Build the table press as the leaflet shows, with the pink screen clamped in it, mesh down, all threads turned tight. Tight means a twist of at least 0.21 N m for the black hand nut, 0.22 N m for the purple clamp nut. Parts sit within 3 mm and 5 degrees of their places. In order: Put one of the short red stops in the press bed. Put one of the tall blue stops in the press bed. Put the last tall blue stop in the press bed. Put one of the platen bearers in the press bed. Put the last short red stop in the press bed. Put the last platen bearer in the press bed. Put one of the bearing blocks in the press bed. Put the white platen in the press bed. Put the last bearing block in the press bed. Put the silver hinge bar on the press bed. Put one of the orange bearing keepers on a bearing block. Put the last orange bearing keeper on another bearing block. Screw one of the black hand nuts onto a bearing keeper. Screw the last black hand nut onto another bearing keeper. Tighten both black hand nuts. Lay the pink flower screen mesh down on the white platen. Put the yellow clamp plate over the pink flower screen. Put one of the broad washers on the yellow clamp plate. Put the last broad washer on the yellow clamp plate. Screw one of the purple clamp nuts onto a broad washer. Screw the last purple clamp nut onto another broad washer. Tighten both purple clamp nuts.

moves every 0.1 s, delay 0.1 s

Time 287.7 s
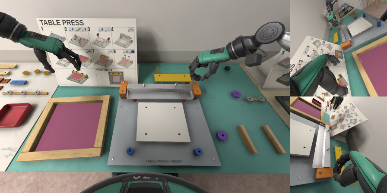C555 R559583333500600500414500550020t515529623i524563625m505565625r489543556l478542551e625538253 L420572333499600499404499474082t514502624i524405625m507405625r490460566l479461559e378540251 E500546

hold
hold
Rt502522493i498489496
hold
hold
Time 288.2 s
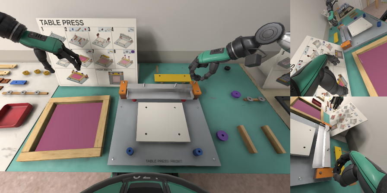C555 R560583333500600500414500550020t515529624i524563625m505565625r489543556l478542551e625538253 L420572333499600499404499474082t514502624i524405625m507405625r490460566l479461559e378540251 E500546

R500504500
R501507501499500501500
R501508501499500502500
R501507500t502521493i498490497m501489495
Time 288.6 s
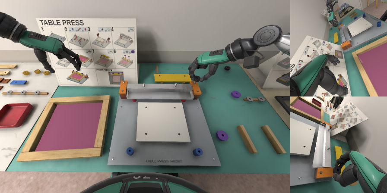C555 R560586334499600499414499550020t515529624i524562625m505565625r489543556l478542551e625539253 L420572333499600499404499474082t514502624i524405625m507405625r490460566l479461559e378540251 E500546

R500506500500500501500
R500505500
hold
R500501500
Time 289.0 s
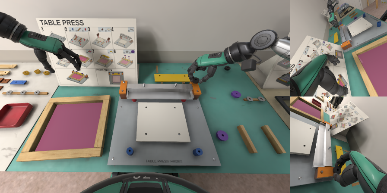C555 R560588334498600499414499550020t515529624i524563625m507565625r489543556l478542551e625540253 L420572333499600499404499474082t514502624i524405625m507405625r490460566l479461559e378540251 E500546

hold
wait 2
R500501500500511499500
R500500499500523499500t503522493i498489496
R500500499500535499500
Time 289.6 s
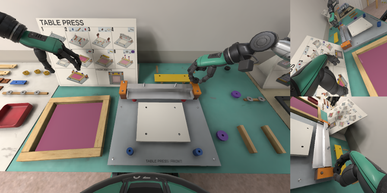C555 R560588334499600499422500563020t514529624i524563625m507565625r489543556l478542551e626539251 L420572333499600499404499474082t514502624i524405625m507405625r490460566l479461559e378540251 E500546

R500501499499543499500
R500500499499547499500
R500500499500548498500
R499500499500548498500t504522493i497488496m499487495
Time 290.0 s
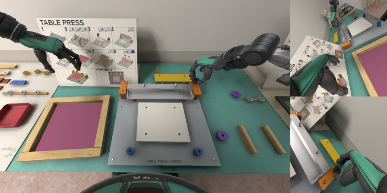C555 R560588334500600499475501597020t514529624i524563625m507566625r489543556l478542551e626539250 L420572333499600499404499474082t514502624i524405625m507405625r490460566l479461559e378540251 E500546

R499500499501548499500
R500500499500548499500e484509534
R500499499500545499500
R499499499500529499500
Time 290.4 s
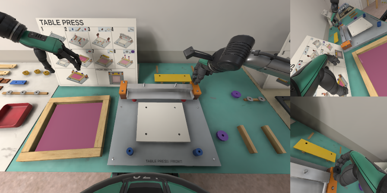C555 R559587334500600500541500591020t516529624i523564625m507565625r489543556l478542551e620543263 L420572333499600499404499474082t514502624i524405625m507405625r490460566l479461559e378540251 E500546

R499499499500512499500
hold
hold
Rt502516495i499490497m499490496
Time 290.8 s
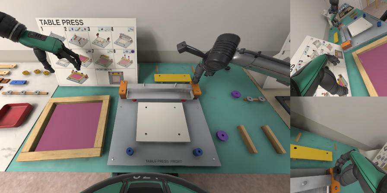C555 R559588334501600500550500586020t515529624i523564625m507566625r489543556l478542551e618544265 L420572333499600499404499474082t514502624i524405625m507405625r490460566l479461559e378540251 E500546

Rt501505499i499497499m500497499
Rt500499500i500501500m500501500
Rt500499500i499501500
Rt500498500i500501500m500501500
Rt500498500i500502500m500502500
Rt500494500i500505500m500505500r500499501l500499501
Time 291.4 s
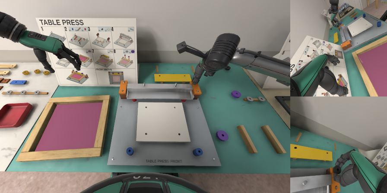C555 R559587334501600500550500586026t515527624i524567625m506569625r489543556l478542551e618544266 L420572333499600499404499474082t514502624i524405625m507405625r490460566l479461559e378540251 E500546

Rt500492500i500509499m500508499r500499502
Ri500507500m500506500r500498506l501498505
Ri500504500m500502500r500499504l501499503
Rr501497504l500500504
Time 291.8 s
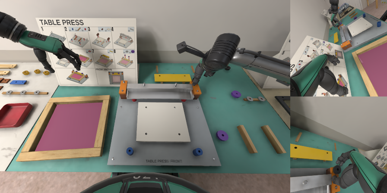C555 R559587334501600500550500586041t515520624i524575625m506576625r490541560l478540555e618544266 L420572333499600499404499474082t514502624i524405625m507405625r490460566l479461559e378540251 E500546

Ri500499500r500499505l501499504
Rl501499504
hold
R501498500r500501502
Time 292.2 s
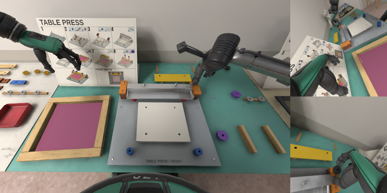C555 R559587334501600500550500586040t515519624i524574625m506575625r490540565l479539559e618544266 L420572333499600499404499474082t514502624i524405625m507405625r490460566l479461559e378540251 E500546

R504486502500499500500l500500501
R510474506500498500500r500500501
R527481517500494500500
R543496527500490501500
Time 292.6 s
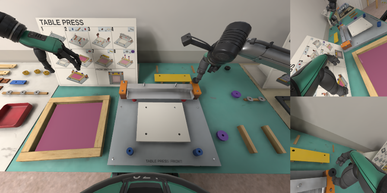C555 R564580337501600500547500588040t515519624i524574625m506575625r490540566l479539560e620541263 L420572333499600499404499474082t514502624i524405625m507405625r490460566l479461559e378540251 E500546

R553506533500489501500
R554508535500488500500
R554509535500488500500
R553509535501488500500
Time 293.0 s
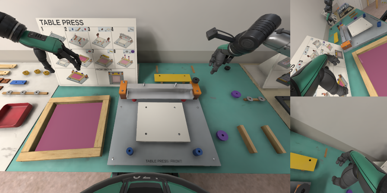C555 R586583351500600498531502595040t515519624i524574625m506575625r490540566l479539560e624540256 L420572333499600499404499474082t514502624i524405625m507405625r490460566l479461559e378540251 E500546

R554509534502488500500
R555510534501488500500e497500507
R555510535501489500500
R554509535501489499500
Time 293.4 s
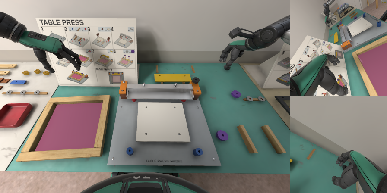C555 R608587366500600498515502599040t515519624i524574625m506575625r490540566l479539560e622540259 L420572333499600499404499474082t514502624i524405625m507405625r490460566l479461559e378540251 E500546

R550511533501489499500
R544512529502490499500
R529518519502494499500
R514522509
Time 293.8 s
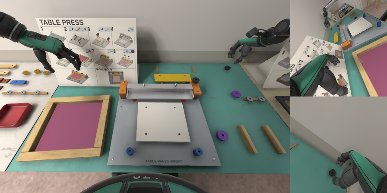C555 R626592377500600499501501600040t515519624i524574625m506575625r490540566l479539560e615543270 L420572333499600499404499474082t514502624i524405625m507405625r490460566l479461559e378540251 E500546

R504516502500499499500
R501506500
hold
hold
hold
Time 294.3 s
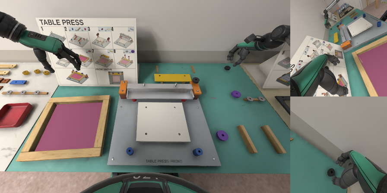C555 R627597378501600499500501600040t515519624i524574625m506575625r490540566l479539560e614545271 L420572333499600499404499474082t514502624i524405625m507405625r490460566l479461559e378540251 E500546

hold
hold
R499510498t500497500i500503500m500503500
R499520497500500501500
R500525498
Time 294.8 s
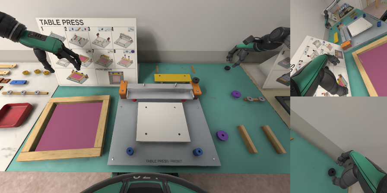C555 R627601377500600499500501600044t515517624i524576625m506577625r490540566l479539560e614546271 L420572333499600499404499474082t514502624i524405625m507405625r490460566l479461559e378540251 E500546

R500521500
R500513500
hold
hold
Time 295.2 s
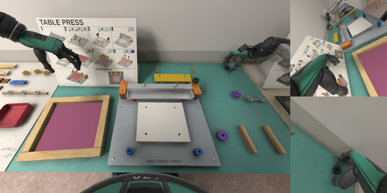C555 R627607377500600499500501600046t515516624i524577625m506578625r490540566l479539560e613548271 L420572333499600499404499474082t514502624i524405625m507405625r490460566l479461559e378540251 E500546

hold
Rt500503500i500497500m500497500
Rt500509500i500492500m500492500
Rt500512500i500488500m500488500
Rt500511500i500488500m500488500
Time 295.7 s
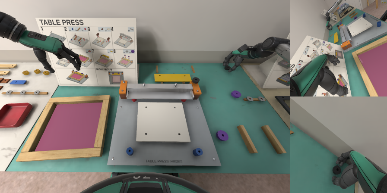C555 R627607377500600499500501600031t515524624i524570625m506570625r490540566l479539560e613548271 L420572333499600499404499474082t514502624i524405625m507405625r490460566l479461559e378540251 E500546

Rt500508500i500495500m500495500
Rt500498500i500499500
Rt501510497i499495498m500495497r500500498l500500499
Rt502522492i498488496m499488495r500500497l501500497
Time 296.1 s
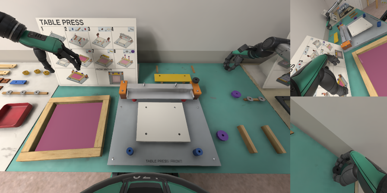C555 R627606377500600499500501600024t515526624i524565625m506566625r490540566l478539560e613548271 L420572333499600499404499474082t514502624i524405625m507405625r490460566l479461559e378540251 E500546

Rt504532487i498484494m499485493
Rt503530488r500500497l501501497
Rt503530488i497484495m500484494r500500497l501501497
hold
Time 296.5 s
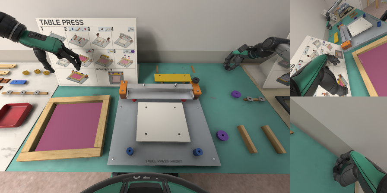C555 R627607377500600499500501600020t515529623i524564625m506565625r490540562l479540556e613548271 L420572333499600499404499474082t514502624i524405625m507405625r490460566l479461559e378540251 E500546

Ri497485495r500500497l500500498
Rt503527490i498486495m499485494l500500498
Rt502525491i498487496m499487494r500501497l500500498
Rt502523492i498488496m499488495r500501497l500501498
Rt502521493i498489497l500501498
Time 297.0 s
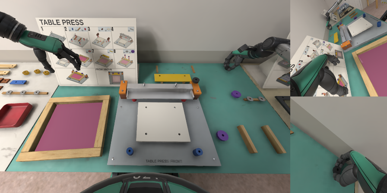C555 R627607377500600499500501600020t515529624i524564625m507565625r490540559l479540553e613548271 L420572333499600499404499474082t514502624i524405625m507405625r490460566l479461559e378540251 E500546

Ri499490497m499489496r500501498
Rt501520494r500501499l500501499
Rt501519494m499490496
R499497499i498491497r499502499
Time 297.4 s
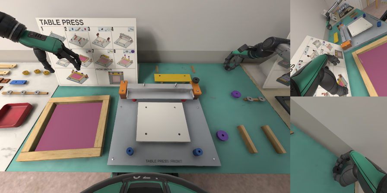C555 R627607377500600499500501600021t515529624i524563625m506565625r490541556l478541551e613548271 L420572333499600499404499474082t514502624i524405625m507405625r490460566l479461559e378540251 E500546

R494485498500499500500
R487473496500496500500
R468473492500489500500t502521493i498489496m500489495e511489488
R450481487500483500500e511492486
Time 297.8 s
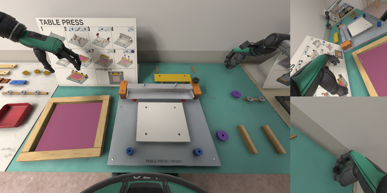C555 R623599376500600500496500600021t515529624i524564625m506565625r490543556l478542551e616545268 L420572333499600499404499474082t514502624i524405625m507405625r490460566l479461559e378540251 E500546

R440487483500480500500t502522492m500488495e509496488
R438488483500479501500t502524492e506497491
R438489483499479501500i499488496
R438489483499479501500m500488495
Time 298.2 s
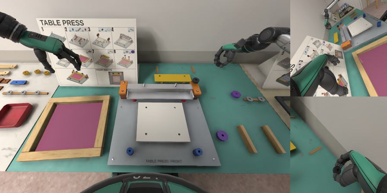C555 R598594370501600500468500595020t515529624i523563625m506564625r490543556l478542551e619544264 L420572333499600499404499474082t514502624i524405625m507405625r490460566l479461559e378540252 E500546

R437488483499479501500
R437488483500479501500
R437488483500479501500t502523492i497490497
R438489483499479501500e490500514
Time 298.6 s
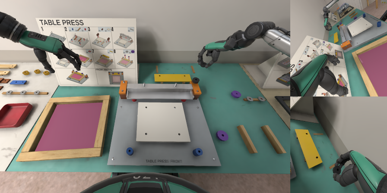C555 R573589362500600500442500581020t515529624i525563625m506565625r490543556l478542551e617545267 L420572333499600499404499474082t514502624i524405625m507405625r490460566l479461559e378540251 E500546

R438488484499479500500
R438488484500479500500
R438489483500479501500
R439488483500480501500
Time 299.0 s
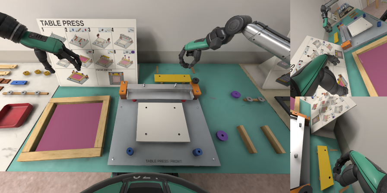C555 R546585356500600500420500560020t515529624i523564625m506564625r490543556l478542551e611546275 L420572333499600499404499474082t514502624i524405625m507405625r490460566l479461559e378541252 E500546

R439488483500480500500e476500525
R439488484500479500500e472498527
R439488484500479500500e468498527
R439488484500480501500e464498525
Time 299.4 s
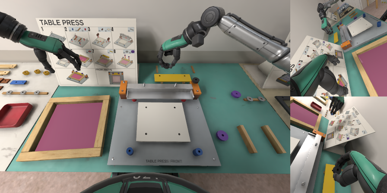C555 R521579349500600500406500533020t515529624i523564625m506564625r490543556l478542551e599545285 L420572333499600499404499474082t514502624i524405625m507405625r490460566l479461559e378540251 E500546

R443489484500481501500
R448490485500482500500
R459492488500486500500
R470494492500490500500t501522493m500489496
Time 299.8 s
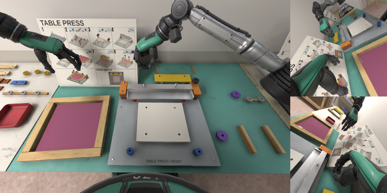C555 R498575342500600500400500507020t515529624i523564625m506564625r490543556l478542551e584545294 L420572333499600499404499474082t514502624i524405625m507405625r490460566l479461559e378540252 E500546

R485497496
hold
R501499500500500501500
hold
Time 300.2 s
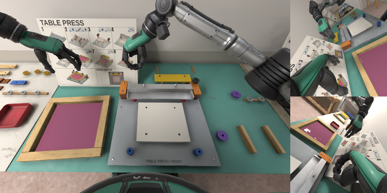C555 R492574341500600499400500500021t514528624i523564625m507565625r490543556l478542551e580545295 L420572333499600499404499474082t514502624i524405625m507405625r490460566l479461559e378540251 E500546

hold
B499501500
B494505500
B486512499
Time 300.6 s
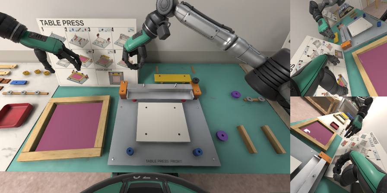C555 R492574341500600499400500500021t514528624i523564625m507565625r490543556l478542551e580545294 L420572333499600499404499474082t514502624i524405625m507405625r490460566l479461559e378540251 E500546

Rt501521493i499490497 B476520499
B470525498
B468526498
Rt502521493 B472524498
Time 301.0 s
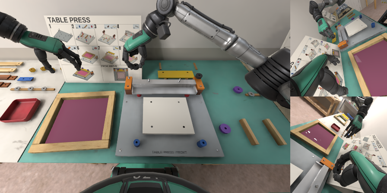C555 R492574341500600499400500500021t514528624i524563625m507565625r490543556l478542551e579545294 L420572333499600499404499474082t514502624i524405625m507405625r490460566l479461559e377540250 E500546

B479518499
B489509499
hold
hold
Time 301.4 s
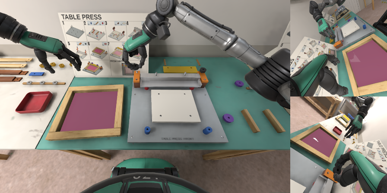C555 R492574341500600500400500500021t514528624i524563625m507565625r490543556l478542551e581545296 L421572333499600499404499474082t514502624i524405625m507405625r490460566l479461559e379541252 E500546

hold
hold
hold
hold
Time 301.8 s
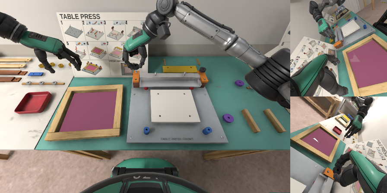C555 R492574341500600499400500500021t514528624i524563625m507565625r490543556l478542551e581545295 L420572333499600499404499474082t514502624i524405625m507405625r490460566l479461559e378540251 E500546

hold
R500510515
R499519527t503521493
R499524526
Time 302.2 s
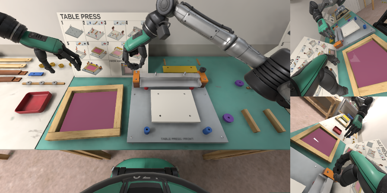C555 R492577345500600499400500500021t514528624i524563625m507565625r490543556l478542551e577546296 L420572333499600499404499474082t514502624i524405625m507405625r490460566l479461559e378540252 E500546

R499522518
R500514509
hold
hold
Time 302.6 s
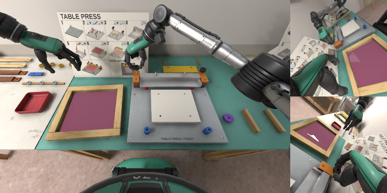C555 R492584351500600499400500500021t515528624i524563625m507565625r490543556l478542551e574548296 L420572333499600499404499474082t514502624i524405625m507405625r490460566l479461559e378540251 E500546

hold
R500500500
hold
hold
hold
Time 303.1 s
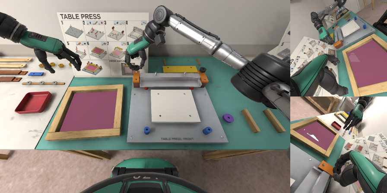C555 R492584351500600499400500500021t515528624i524563625m507565625r490543556l478542551e574548296 L420572333499600499404499474082t514502624i524405625m507405625r490460566l479461559e378540251 E500546

hold
hold
hold
R500499499
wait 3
R500503501501500499500
R499506502
R499507501
R499506501t504521493m499489495
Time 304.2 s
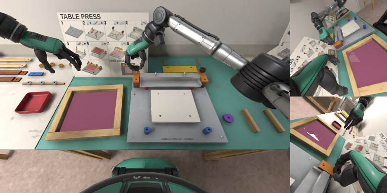C555 R491586352501600500400501500021t515528624i524563625m507565625r490543556l478542551e573548296 L420572333499600499404499474082t514502624i524405625m507405625r490460566l479461559e378540251 E500546

R500505500501500500500
R500505500
hold
Rt501522493m499489496
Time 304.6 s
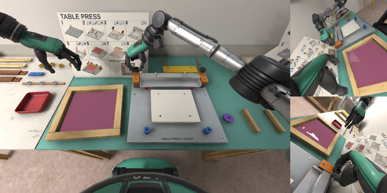C555 R491588352501600501400501500020t517529624i524563625m506565625r490543556l478542551e573549296 L420572333499600499404499474082t514502624i524405625m507405625r490460566l479461559e378540251 E500546

hold
hold
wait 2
R501500500500511500500
R501500500500524500500
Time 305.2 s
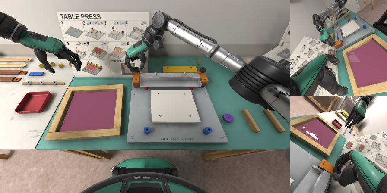C555 R491588352501600501400501502020t516529624i524563625m505565625r490543556l478542551e575550296 L420572333499600499404499474082t514502624i524405625m507405625r490460566l479461559e378540251 E500546

R501500500500537501500e523496494
R501500499500545501500t500521493m501488495e521497494
R501499499500550501500
R501499499500552501500
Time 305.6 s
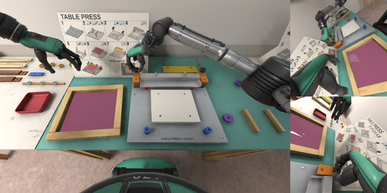C555 R491588352500600500416500554020t515530624i524564625m506566625r490543556l478542551e582549294 L420572333499600499404499474082t514502624i524405625m507405625r490460566l479461559e378541252 E500546

R500499500500553501500t501519494
R500499500500555500500
R500499499500556500500
R500499499500557500500
